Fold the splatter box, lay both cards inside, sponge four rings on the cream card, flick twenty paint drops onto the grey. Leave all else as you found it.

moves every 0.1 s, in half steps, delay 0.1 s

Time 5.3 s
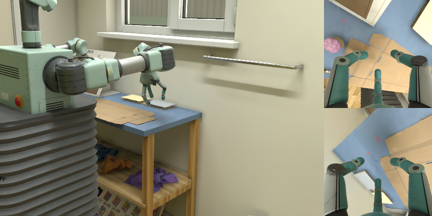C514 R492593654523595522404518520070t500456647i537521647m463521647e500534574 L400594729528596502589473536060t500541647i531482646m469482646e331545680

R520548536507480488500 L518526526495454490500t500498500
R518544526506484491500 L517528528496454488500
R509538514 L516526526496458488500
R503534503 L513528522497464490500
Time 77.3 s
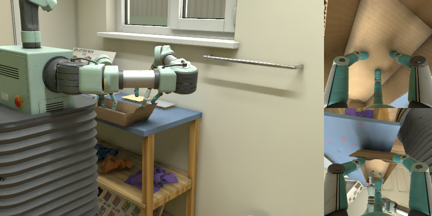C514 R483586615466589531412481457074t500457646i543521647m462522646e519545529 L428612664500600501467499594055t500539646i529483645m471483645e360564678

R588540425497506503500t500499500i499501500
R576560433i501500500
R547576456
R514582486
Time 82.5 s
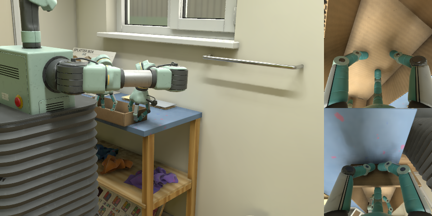C514 R472610626483598514406489466018t500484643i511501641m478512646e512549554 L428612664500600501467499594055t500539646i529483645m471483645e360564678

R498494499t500517491i482495489m528484483
R497494501500498500500t500517491i483497490m529483482
R496494500497498497500t500517491i483497490m530482481
R495494502492498488500t500518490i483497489m531482480
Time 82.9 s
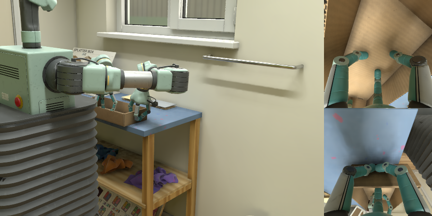C514 R472610625482597516407488467015t500486643i507497639m478513646e513550553 L428612664500600501467499594055t500539646i529483645m471483645e360564678

R494496504486498482500i482497488m532481479
R494496504487498484500
R495496502491498490500
hold
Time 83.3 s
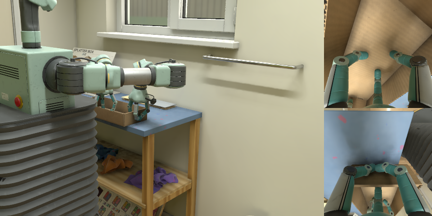C514 R472610626489599509406493467015t500487643i507496639m479513646e511546558 L428612664500600501467499594055t500539646i529483645m471482645e360564678

hold
hold
R495498502494498493500t500511494i489498493m520488490
R491500505490498487500t500502499i498500499m504498499
R489500506487498484500t500499500i501501500m499500500
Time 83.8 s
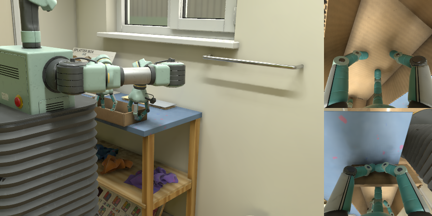C514 R472610626491599508406494467015t500486644i507496639m479513646e510545559 L428612664500600501467499594055t500539646i529483645m471483645e360564678

R489500506487498484500t500498499i502502500m498501500
R491500507t500499499
hold
Rt500501500
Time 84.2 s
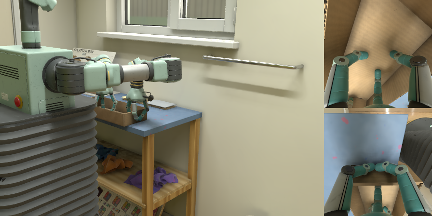C514 R471610626498600501406499467021t500483644i509496639m476514646e507542565 L428612664500600501467499594055t500539646i529483645m471483645e360564678

R495498507501498498500i500502501
Rt500502500m501501500
Ri499503501
R496498505505498504500t500494503i503511507m498501501
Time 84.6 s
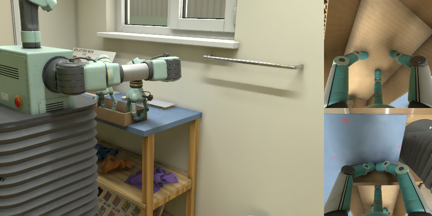C514 R471610626500600500406500467021t500483644i510497639m476514646e506542566 L428612664500600501467499594055t500539646i529483645m471483645e360564678

R499498502512500513500
R502496501517500517500i501508506
R503498497516500519500i497504502
R503498497515500517500i495502501
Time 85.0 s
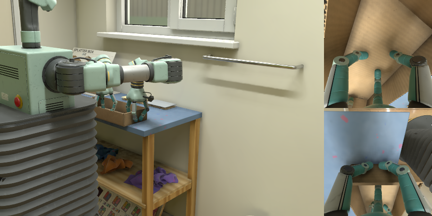C514 R471610626495600505406497467029t500478647i514503646m473516647e508544562 L428612664500600501467499594055t500539646i529483645m471482645e360564678

R503498497512500513500i494501500
R503498499511500511500i493501500
R502498501509500510500i493501500
R500500500503500503500i492500499
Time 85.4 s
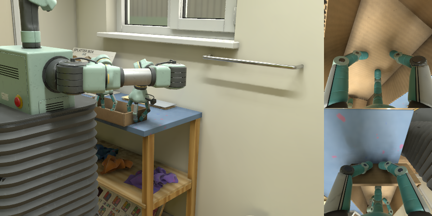C514 R472609626487598512406491466030t500477647i513503647m472517647e511547556 L428612664500600501467499594055t500539646i529483645m471482645e360564678

R497500501492500493500i491500499m502499499
R497500503488500487500t500511496i484495491m514491495
R496500505490500487500t500520490i474489480m527484487
Rt500526485i466485470m535480479
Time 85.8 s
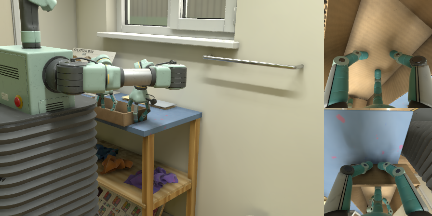C514 R472610625488599510406492466027t500479646i510501648m472516647e511547557 L428612664500600501467499594055t500539646i529483645m471483645e360564678

Rt500518489i469489474m530483481
Rt500518490i470492478m530483482
hold
Rm527484483
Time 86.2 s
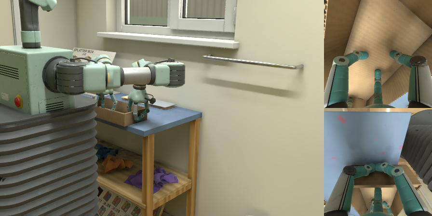C514 R472610625491599507406494467014t500487643i506496644m479512644e510546559 L428612664500600501467499594055t500539646i529483645m471483645e360564678

Rt500518490i470490476
R496496505501498498500t500512494i480492486m515491491
R493496506496498494500t500502499i495498497m499501500
R493496508491498490500t500498500i501500500m494504502
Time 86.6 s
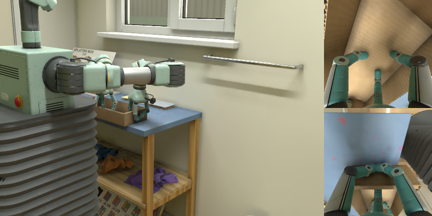C514 R472610625491599507406494467006t500488643i505497644m487507642e510546559 L428612664500600501467499594055t500539646i529483645m471483645e360564678

R490496509488500487500t500497500i502501500m493504502
R490498509488500487500t500496500i503501500m493504502
Rm497502501
Ri501502500m501499500
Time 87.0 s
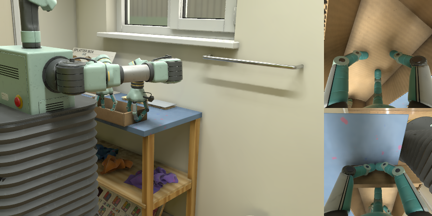C514 R471610625498600501406498467015t500485643i508497644m481511643e507543564 L428612664500600501467499594055t500539646i529483645m471483645e360564678

Ri500503500m504498500
R497498507501498498500m505497500
hold
Rt500493503i499508502m496502503
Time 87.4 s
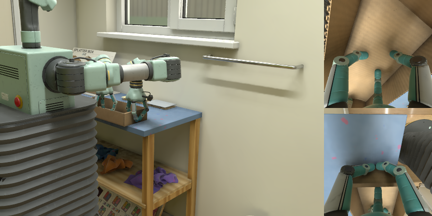C514 R471610625500600499405499467015t500483643i510498644m483510644e506542566 L428612664500600501467499594055t500539646i529483645m471483645e360564678

R498496506509498506500i496506503m499500503
R501494503514500514500t500494503m500500502
R501496496518500520500i494504501m503498501
R501498496516500519500t500499501i492502500m504497500
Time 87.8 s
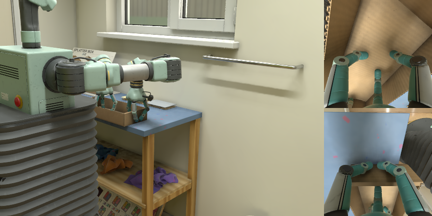C514 R471610626497600502406498467021t500477646i512500647m482510647e507543564 L428612664500600501467499594055t500539646i529483645m471483645e360564678

R501498496513500516500m504497500
R501498498512500513500m505497500
R500498500511500511500m505497500
R500500500509500510500m503499500
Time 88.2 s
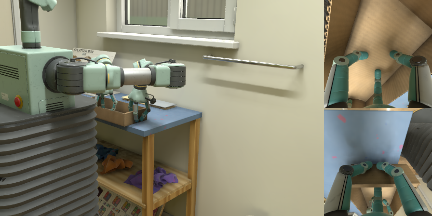C514 R472609625488599510406492467017t500476647i509499648m486507647e511547557 L428612664500600501467499594055t500539646i529483645m471483645e360564678

R499500502502500501500t500508497i485497492m510495494
R497500503491500490500t500518492i473491482m522488485
R496500505488500487500t500526486i464485470m531482474
R498498506492500488500i465487471
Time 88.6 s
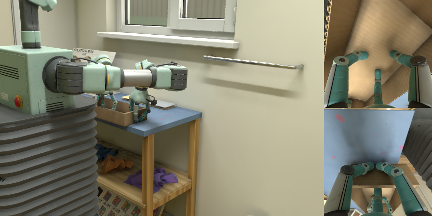C514 R472610625486598512406491466009t500483644i507497647m488506647e511548556 L428612664500600501467499594055t500539646i529483645m471483645e360564678

Rt500518490m531483475
hold
hold
R499474502t500511494i477491483m521488485
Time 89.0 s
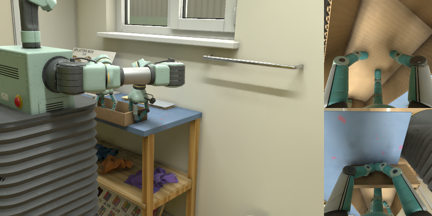C514 R472610625491599508406494467006t500486643i506495645m489505646e510546559 L428612664500600501467499594055t500539646i529483645m471483645e360564678

R499450502t500503499i494498497m506497498
R499420502t500499500i501501500m499500500
R500402500t500498500i502501500m498501500
R497410503499498497500t500497499i502502499m498501499
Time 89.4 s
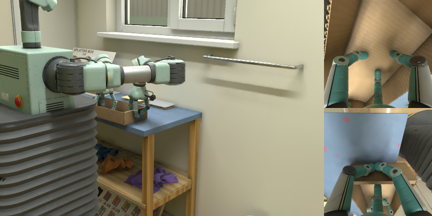C514 R472605626491599508406494467009t500485644i507495646m488506647e510542559 L428612664500600501467499594056t500539646i530483645m470482645e360564678

R492432510493498495500t500495500i505504499m495503499
R483466521489500489500t500483502i519515500m487508500
R479490531486500486500t500484503i519517501m487508500
R482514525488500487500t500490502i515515501
